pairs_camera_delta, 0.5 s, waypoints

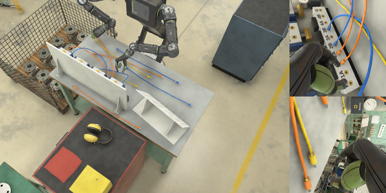R -452 -548 2200, -63 -6 77, -57 71 -41, 18, tips 15 24 125, 15 70 126, 6 44 75, -10 40 66, -22 39 59. L -193 -205 1943, -8 96 26, 96 14 -22, 18, tips 16 -24 125, 15 -70 125, 7 -43 74, -10 -40 64, -21 -39 59. Base. Camera 2550, 3 -48 -88

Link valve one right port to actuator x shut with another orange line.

R: position x=+17 y=-25 z=+38 rotation rx=+0.0 ry=+0.9 rz=+1.6 grip=-1 thumb thumb_x=+0 thumb_y=+0 thumb_z=-1 index index_x=+0 index_y=+0 index_z=+0 middle middle_x=+0 middle_y=+0 middle_z=+0 ring ring_x=+0 ring_y=+0 ring_z=+0 little little_x=+0 little_y=+0 little_z=+0 | L: position x=+113 y=-9 z=+5 rotation rx=-1.1 ry=-19.2 rz=-16.9 grip=+1 thumb thumb_x=+0 thumb_y=+0 thumb_z=+0 index index_x=+0 index_y=+0 index_z=+0 middle middle_x=+0 middle_y=+0 middle_z=+0 ring ring_x=+0 ring_y=+0 ring_z=+1 little little_x=+0 little_y=+0 little_z=+0 | base forward=+0 left=+0 turn_left=+0.0
